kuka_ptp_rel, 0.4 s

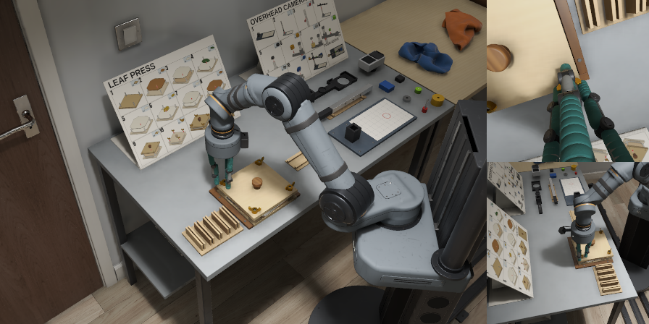R joints -28 63 36 95 -16 57 152, 525 -150 861, 0 -1 -100, 36 93 -1, 29. Torso joints 692. Base. Camera 376 953 2057, 6 -70 -71, -100 -9 1

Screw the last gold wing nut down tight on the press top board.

PTP_REL {A1 0.29, A2 -0.19, A3 0.12, A4 -0.22, A5 0.17, A6 0.34, A7 0.33}
GRIP(44.4)
